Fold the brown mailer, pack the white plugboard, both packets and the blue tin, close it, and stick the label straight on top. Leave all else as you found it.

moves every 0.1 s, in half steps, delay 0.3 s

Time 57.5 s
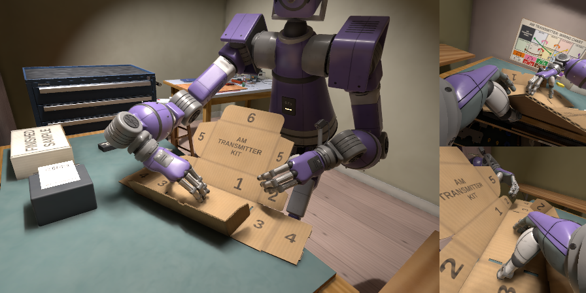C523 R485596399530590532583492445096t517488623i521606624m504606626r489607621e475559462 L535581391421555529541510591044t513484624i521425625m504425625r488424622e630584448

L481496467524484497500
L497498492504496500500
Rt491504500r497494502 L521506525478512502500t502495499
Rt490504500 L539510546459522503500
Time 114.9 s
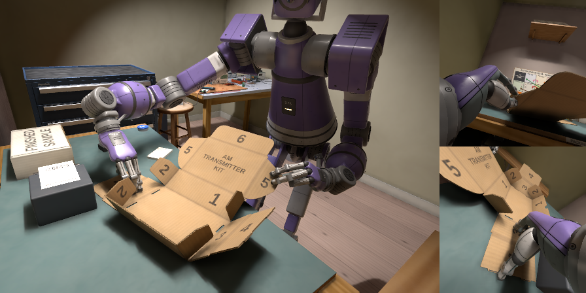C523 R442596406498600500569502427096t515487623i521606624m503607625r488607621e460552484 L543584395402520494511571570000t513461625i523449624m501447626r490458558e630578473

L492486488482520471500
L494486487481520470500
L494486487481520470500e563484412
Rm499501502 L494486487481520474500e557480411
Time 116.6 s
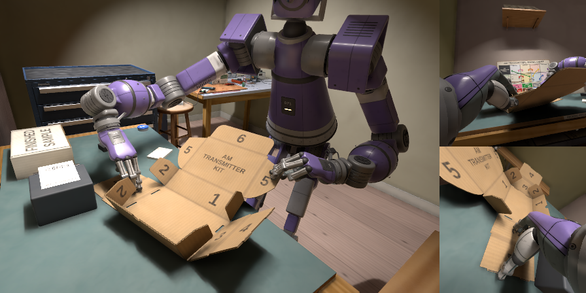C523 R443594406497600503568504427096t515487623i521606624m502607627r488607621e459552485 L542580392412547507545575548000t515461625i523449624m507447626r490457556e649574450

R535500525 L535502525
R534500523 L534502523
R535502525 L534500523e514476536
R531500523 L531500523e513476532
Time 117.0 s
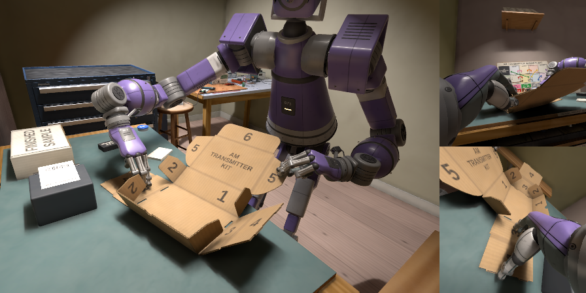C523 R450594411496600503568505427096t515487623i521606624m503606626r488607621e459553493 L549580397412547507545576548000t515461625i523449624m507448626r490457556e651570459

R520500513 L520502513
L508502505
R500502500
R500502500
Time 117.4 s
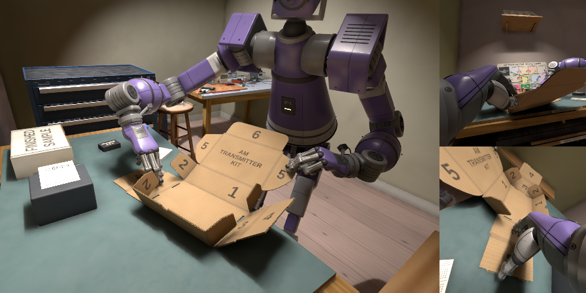C523 R456594416496600503568505427096t515487623i521606624m503606626r488607621e459555499 L556580402412547507545576548000t515461625i523449624m507448626r490457556e653566465

hold
hold
hold
L501500502
hold
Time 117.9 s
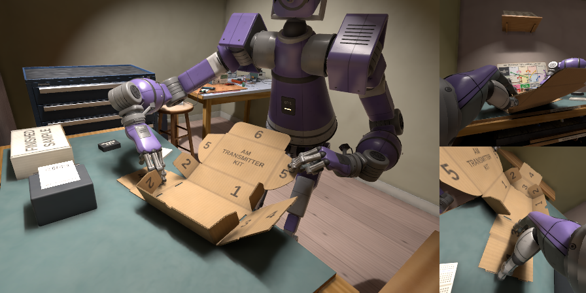C523 R457594416497600504568505427096t515487623i521606624m503606626r488607621e460555499 L557580402412547507545576548000t515461625i523449624m507448626r490457556e653566465

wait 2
R500514500 Lt502483494i499506498m499509496
R500528500 Lt499500500i500501500m500501500
R500524500 Lt500501500i500499500m500499500
Rm500501500 Lt500501500i500498500m500498500
Lt500501499i500497499m500498499
Rm500501501 Lt500502500i500497500m500497500
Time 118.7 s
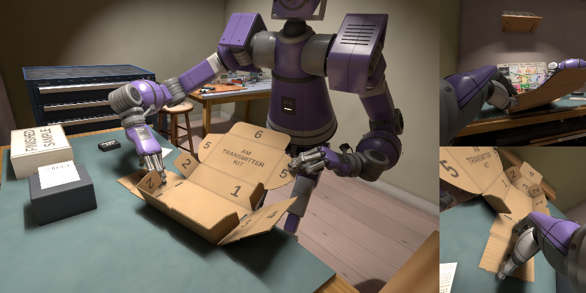C523 R457596416497600502568503427096t515487623i521606624m504606625r488607621e460555499 L557580402412547507545576548000t514463625i523448625m507447626r490457556e653565466

Lt500508499i500491500m499490499r500502504
Lt501512500i500485502m499486500r500501505
Rm499502502 Lt501515500i500481501m499483500r500501505
Lt500512500r500501505
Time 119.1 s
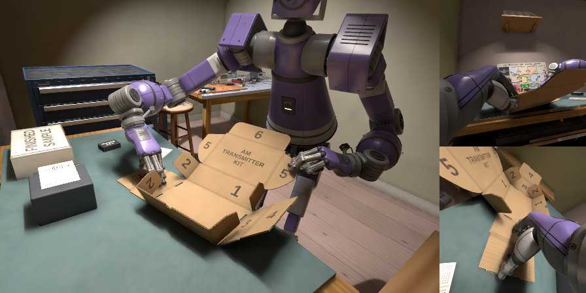C523 R457596415498600501568502427096t515487623i521606624m505606624r488607621e460556499 L557580402412547507545575548005t514465625i523445624m507444626r490457556e653565465

Lt500507500r500501505
Lr500501504
hold
Rm499503501
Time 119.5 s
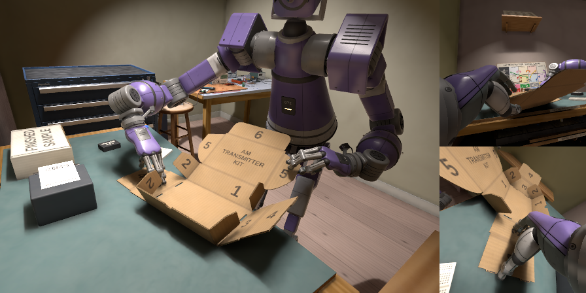C523 R457596416498600501568502427096t515487623i521606624m504606625r488607621e460556499 L557580402412547507545575548039t515480625i523426625m506426626r490459563e653565465

hold
L498500497
hold
Rm498503501
hold
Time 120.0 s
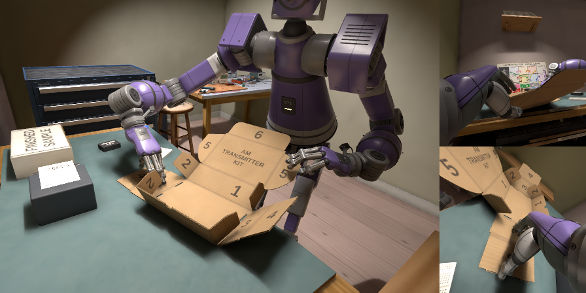C523 R457596416498600501568502427096t515487623i521606624m504606625r488607621e460556500 L557580402412547507545575548042t515482625i523425625m506425626r490460566e653565465

Rm498504501
Le489506509
Le470516524
Le452526536
Rm498504500 Le441528538
Le435528536
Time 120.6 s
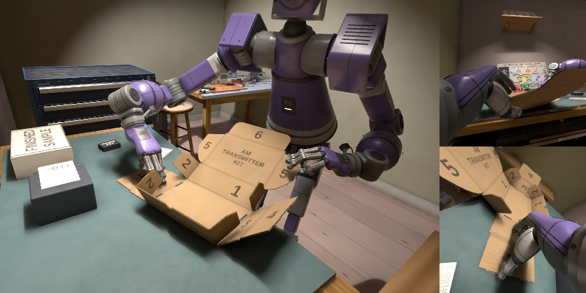C523 R457596416498600501568502427096t515487623i521606624m504606626r488607621e460556500 L557580402412547507545575548042t515482625i523425625m506425626r490460566e651567467

Rm498505500 Le438524530
hold
hold
Rm499504500
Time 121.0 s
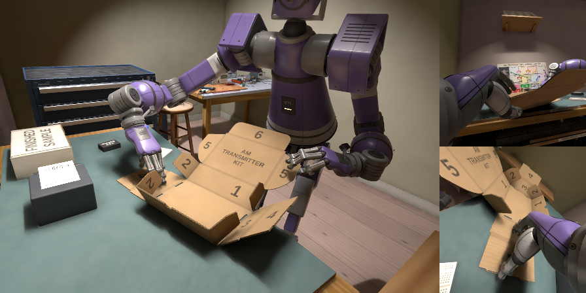C523 R457596416498600501568502427096t515487623i521606624m504606626r488607621e460556500 L557580402412547507545576548042t515482625i523425625m506425626r490460566e638572475

hold
hold
L528484496e526486500
L557464489501502497500e546474494
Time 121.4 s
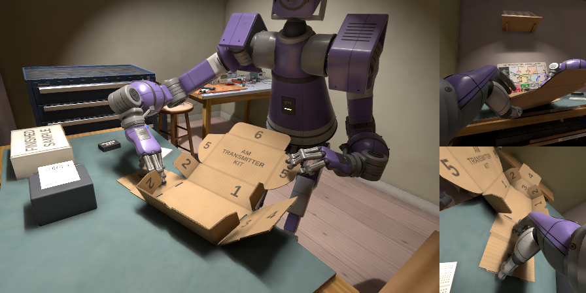C523 R457596416498600501568502427096t515487623i521606624m504606625r488607621e460556500 L557580402412547507545575548042t515482625i523425625m506425626r490460566e637573475

Rm498504500 L555444472498508489500e568476454
L530432450495516477500
L491432434492524469500
L457436425491528463500
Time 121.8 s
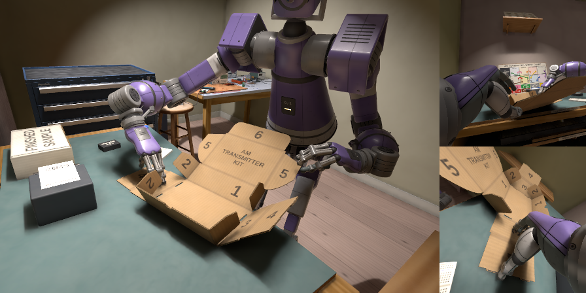C523 R457596416498600501568502427096t515487623i521606624m504606625r488607621e460556500 L565573400414550509548574547042t515482625i523425625m506425626r490460566e645569472

L420456430492526465500
L397472440492524469500
Rm499505500 L398482449493520474500
L413488456493516478500
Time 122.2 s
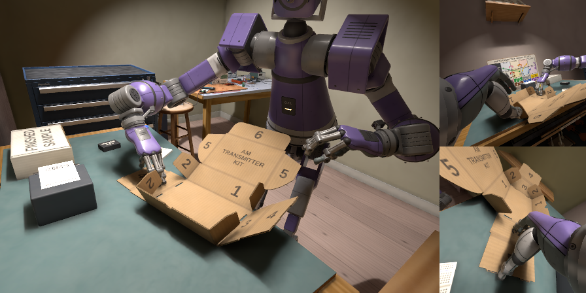C523 R457596416498600501568502427096t515487623i521606624m504606625r488607621e460556500 L559562387432570520572562531042t515482625i523425625m506425626r490460566e660563432

L424492459494514480500e435468380
L419498462494514480500e407498403
Rm498504501 L410506463494514480500e385516417
L404516469495514482500
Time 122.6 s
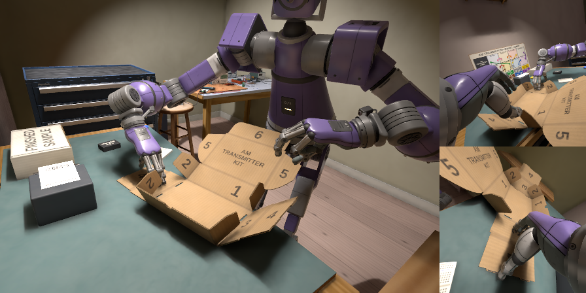C523 R457596416498600501568502427096t515487623i521606624m504607625r488607621e460556500 L541559378448582525585549518042t515482625i523425625m506425626r490460566e651553397

L405524473495514482500
L406528475496514483500
L404530476495514484500
L404528476495512484500
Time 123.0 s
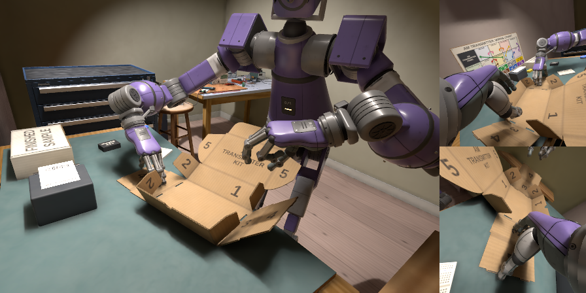C523 R457596416498600501568502427096t515487623i521606624m504606625r488607621e460556500 L523561371462589526593537508042t515482625i523425625m506425626r490460566e627556382

L406528475495512484500
L406528475494512483500
Rm499505500 L408528475495512484500
L433520484495508489500
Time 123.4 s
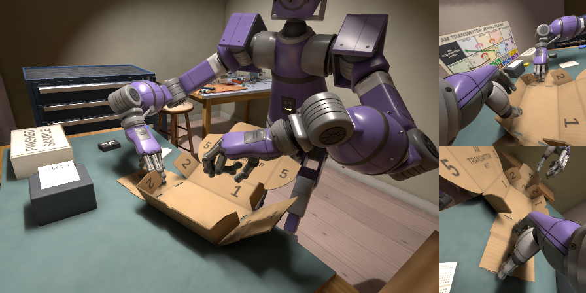C523 R457596416498600501568502427096t515487623i521606624m504606625r488607621e460556500 L504567366476593527597526498042t515482625i523425625m506425626r490460566e603555376

L470510493497504495500
hold
hold
hold
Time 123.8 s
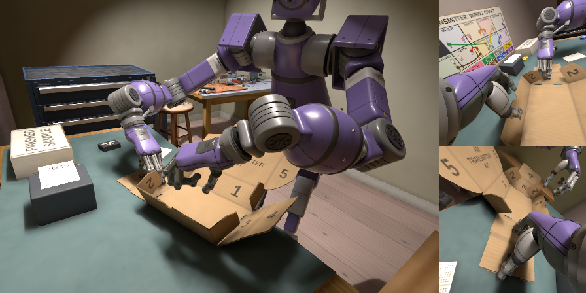C523 R456596416498600501568502427096t515487623i521606624m504607625r488607621e460556500 L491571362486596526598517491042t515482625i523425625m506425626r490460566e586550375

hold
L499502498
L498504497
hold
Rm498504500 L499502498
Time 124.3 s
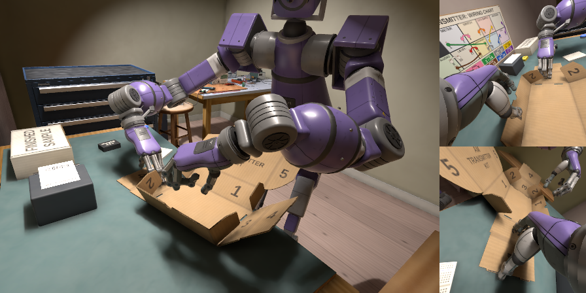C523 R457596416498600501568502427096t515487623i521606624m504607625r488607621e460556500 L492571362486596525598517491042t515482625i523425625m506425626r490460566e586550375

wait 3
Lt500504500i500494501m500497500r500501502
Rm498504501 Lt500514501i499484502m500488501r500501518
Lt500524500i498475500m499477501r498486543
Lt500525498i498477498m498475500r498454553
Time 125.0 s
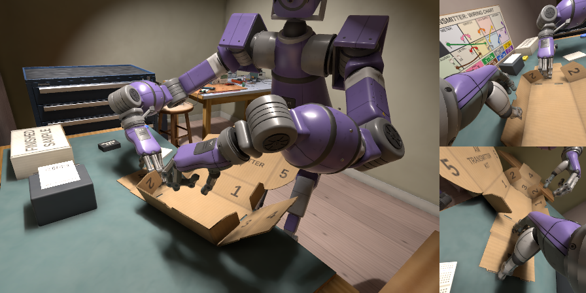C523 R457596416498600501568502427096t515487623i521606624m504607625r488607621e460556500 L491571362485596525598517491042t515482625i523425625m506425626r490460566e586550375

Lt500518497i499485497m498480498r497440537
Li499494498r500452513
hold
Lr500487498
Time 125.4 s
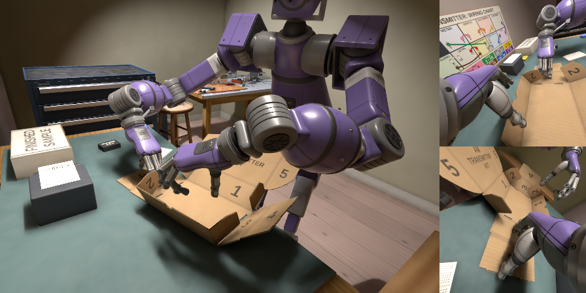C523 R457596416498600501568502427096t515487623i521606624m504606626r488607621e460556500 L492571362485596525598517491096t515509624i521396625m505398626r487422623e586550375

hold
hold
Rm499505500
L497508495t500492501i500507501m500504500r500503500
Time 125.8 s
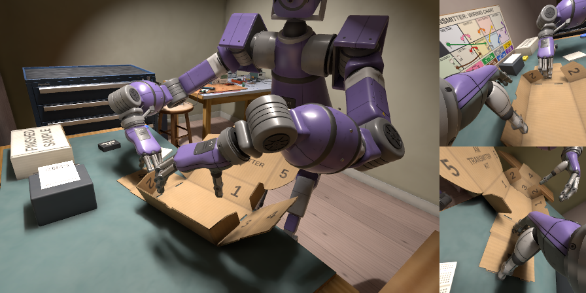C523 R457596416498600501568502427096t515487623i521606624m504606626r488607621e460556500 L492571362485596525598517491096t515512623i521394624m504394625r488395622e586550375

L485532481m500506500r500505500
L476558470t500494501m500506500
L482572476t500496501i500503501m500502501r500505500
L495572492t500500501i500500501m500503500r500503500
L508554509m500502500
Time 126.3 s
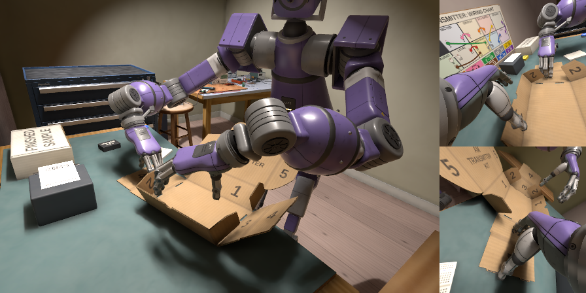C523 R457596416498600501568502427096t515487623i521606624m504606625r488607621e460556500 L490576360485596525598517491091t515505624i521401625m504398625r487397622e582550376

Rm498504499 L515536519t500501500
L520524523i500500499
L519524526
L517524523
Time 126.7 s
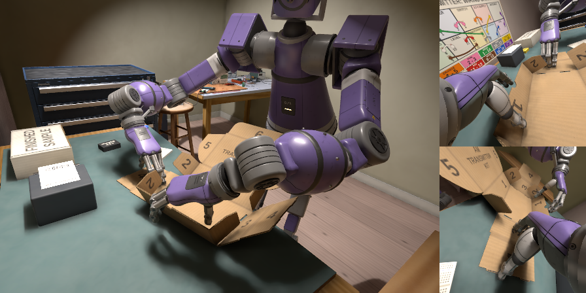C523 R457596416498600501568502427096t515487623i521606624m504607625r488607621e460556500 L489588360486596525598517491089t515505625i521401626m504401625r487401622e583555379

Rm498504501 L514528517i501501500
L508532509
L503532505i502503501
L502530503
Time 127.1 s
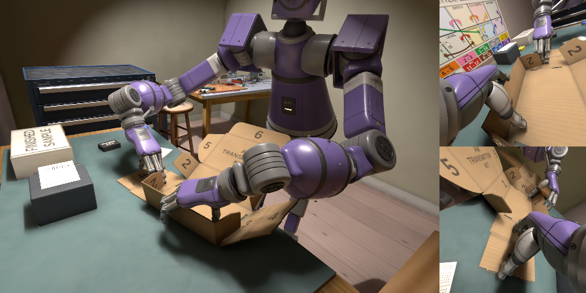C523 R457596416498600501568502427096t515487623i521606624m504607624r488607621e460556500 L493593364485596525598518491089t515505625i520400625m504401625r487401622e589559381

Rm499504501 L504530502
Li502503501
hold
Lt500499500
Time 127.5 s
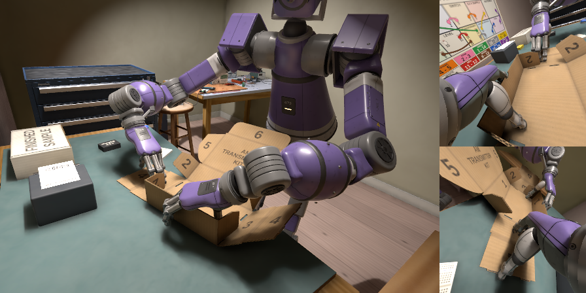C523 R457596416498600501568502427096t515487623i521606624m503607625r488607621e460556500 L493594365486596524598516491090t515506624i521400625m504401625r487401622e588559381

Re508512490 Lt499498500
Rm499503500e516524485 Li501504501
Re520526483
hold
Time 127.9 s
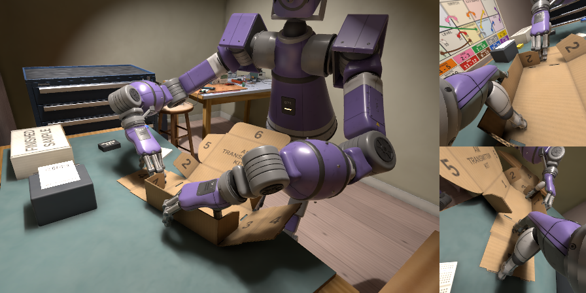C523 R457596416498600501568502427096t515487623i521606624m504607625r488607621e460556500 L493594365487596524598516491090t516506624i521401625m504401625r487401622e588559381

Rm499503501
hold
Lt499497500
Li500504501
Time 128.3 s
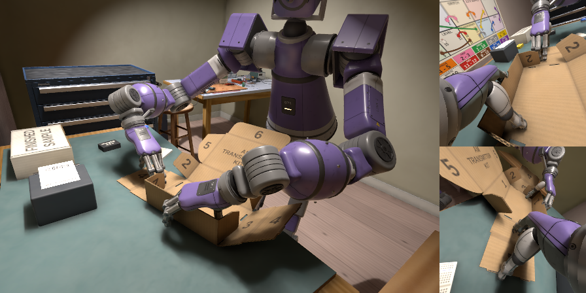C523 R457596416498600501568502427096t515487623i521606624m504607625r488607621e463560498 L493594365487596524598516491090t515506624i521401625m504401625r487401622e588559381

R502512499
R498488501507502503500 Li500505502
R497460502504506500500m500503500 Lt499497501
R500446496498524489500m501499499 Lt498496501
R506450491492542479500m501497499
R511462491487552473500
R512466492485556469500 Lt498494502
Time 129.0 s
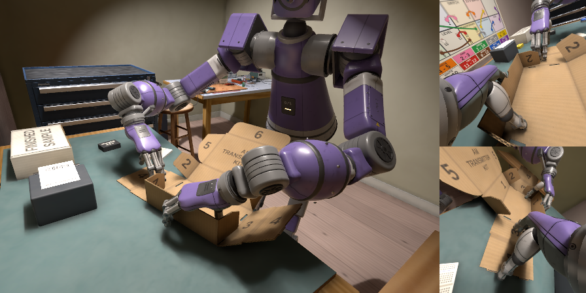C523 R456591416499600502566502425096t515487623i521606624m503609626r488607621e462558499 L493594365487596524598515491091t516507624i521401626m504401625r487401622e588559381

R511472495484560468500 Li501506501
R513476499483562466500
R517490501483560466500 Lt498496501i500502500r500501500
R524506501484562468500e563546554 Lt499494501m500502500r500505500
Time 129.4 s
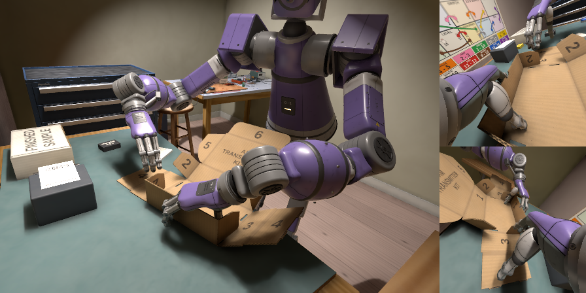C523 R459583414515598491537486408096t515487623i521606624m504607625r488607621e464561505 L493594365487596525598516491091t516507624i521401626m504401625r487401622e588559381

R531524504486562466500e583556552 Lt499490502i500503501m500503501
R534530505484558468500e595560541 Lt500489501m500503500
R531516490487546473500 L505528504503500505500t500490501
R527494468491528482500
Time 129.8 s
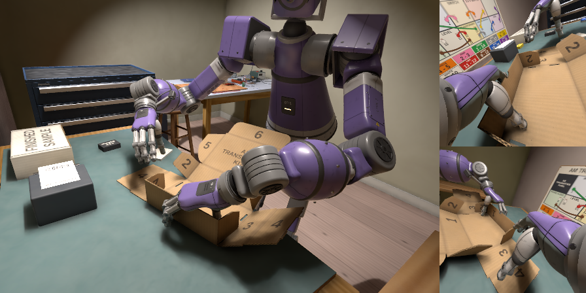C523 R464581414530589467483471406096t515487623i521606624m504607625r488607621e478571519 L493594365487596524598515491088t516505625i521402626m504402625r488404622e588559381

R529484446496508493500 Lt500492501i500504501
R541488431499494498500 Lt500494501i500502500m500499500
R557502433502484499500 Lt500496501
R567518445500478500500 Lt500497501i501500500m500498500
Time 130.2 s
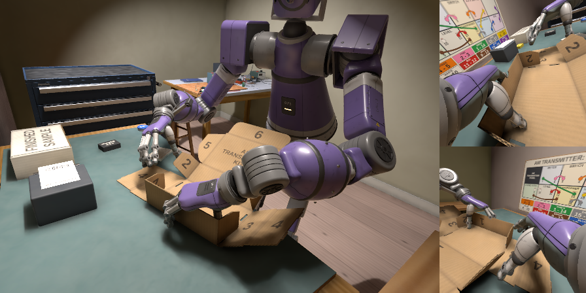C523 R470582411533581451454468417096t515487623i521606624m504607625r488607621e489578520 L493594365487596525598515491087t515505624i521401626m504405625r488406622e588559381

R559530467500482500500t500501500
R544530484500488500500 Lt499498500
R525520494
R508506497500500500500 Lt499496501
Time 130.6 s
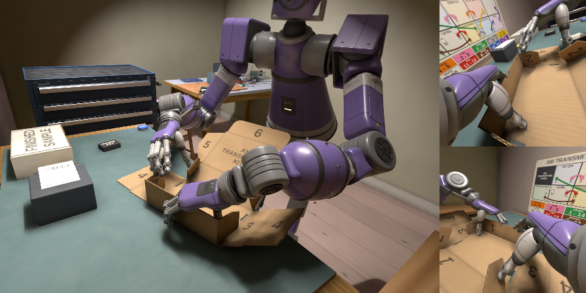C523 R483583398538580455463469413096t515487623i521606624m504607625r488607621e489581507 L493594365488596525598515491088t516505625i521401625m504403625r488406622e588559381

R481472500500512500500 Lt500497501i500501501
R456436505500522500500
R441424516500524500500
R439436532500520500500 Lt500492501i500506501m500501500
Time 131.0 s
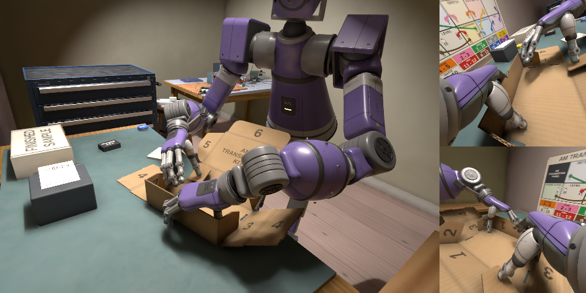C523 R487586397540581456465469412096t515488623i521606624m504607625r488607621e491582507 L493594365487596525598515491089t516506625i521400625m504403625r488406622e588559381

R449470554499512498500e491488541 Lt499488502i500508502m500502501
R463500569495504496500e509490573 Lm500502500
R489536571487496494500e537496595 Lt499490502
R514558562481492493500e558500594 Li500504501
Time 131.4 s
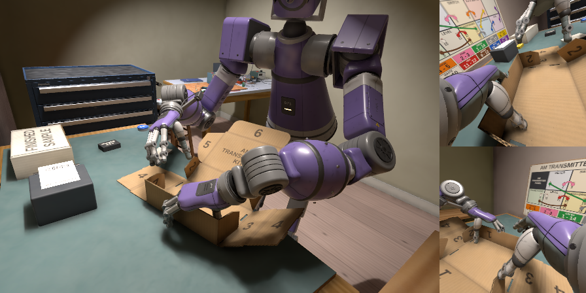C523 R475572401532580450452468418096t515488623i521606624m504607625r488607621e487579509 L493594365487596525598515491089t516506625i521401626m504403625r488406622e588559381

R519550540486496493500 Lt499491501
R509522513
hold
Lt500492501m500499500
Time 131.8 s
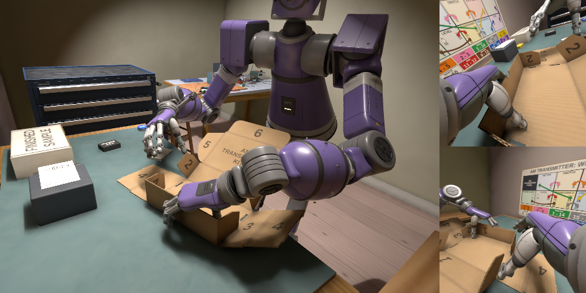C523 R474578414536575445452464420096t515488623i521606624m504607625r488607621e494579524 L493594365488596525598515491088t516506625i520401626m504405625r488406622e588559381

Lt500494501i501502500
R499500498 Lt499496501i501501500m500498500
R498500497 Lt499497501
hold
Lt499498500i501500500
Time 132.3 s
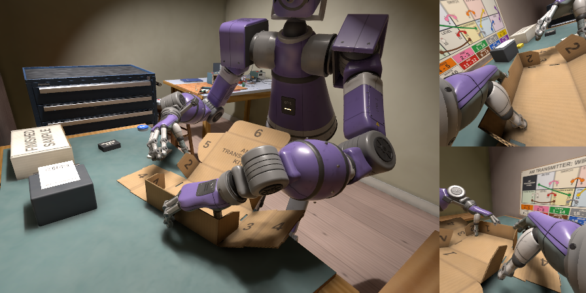C523 R475580416538573443452462421096t515488623i521606624m504607625r488607621e496579527 L493594365488596525598515491088t516506624i521401626m504404625r488406622e588559381

Lt500495501i500502501
Lt500493501i500503501m500501500
Lt500494501i500503501
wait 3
R515534498490494495500 Lt499495501i500502500
R533562496481492489500 Lt499496501m500499500
R543552489474494486500 Li500501500
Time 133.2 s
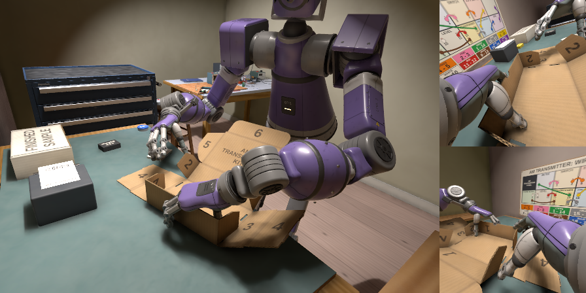C523 R475580416538573443452462421096t515488623i521606624m504607625r488607621e496579527 L493594365488596525598515491088t516506624i521401626m504404625r488406622e588559381

R541520479474498486500 Lt499497500
R519494474476496485500 Li501500500
R495476474478492483500
R480470472480486484500
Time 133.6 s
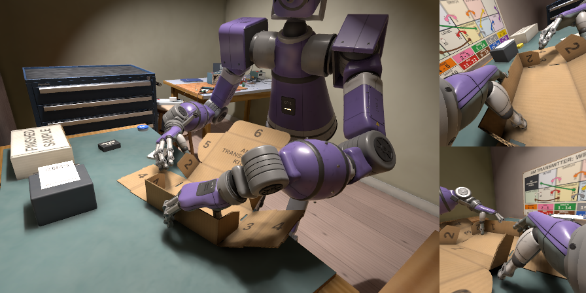C523 R482588414545561435452455425096t515488623i521606624m504607625r488607621e505581528 L493594365488596525598515491088t516505625i520401626m504403625r488406622e588559381

R479476471485484484500 Lt500498501
R478480466488480481500
R478486466493478481500t501503501 Li500499500m500499500
R483496473505486482500t502505502 Lt499499500
